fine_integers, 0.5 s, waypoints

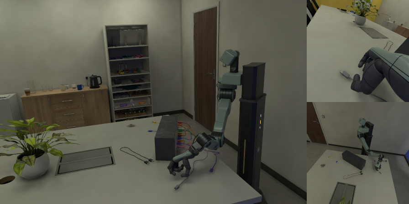R 46 753 798, -8 35 -93, 97 23 0, 15, tips 22 32 129, 23 81 130, 8 52 90, -13 48 80. Base. Camera -638 1734 1574, 63 -73 -26, -77 -64 -5
4577,75303,79815,-17586,-22257,-3265,1537,2230,3219,12852,2288,8107,13032,778,5225,8996,-1348,4832,7969,0,0,0

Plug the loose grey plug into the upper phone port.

2879,78670,75960,-17228,-22517,-3185,1532,2230,3119,12852,2289,8158,13016,799,5189,8974,-1351,4881,7944,-2,0,-2
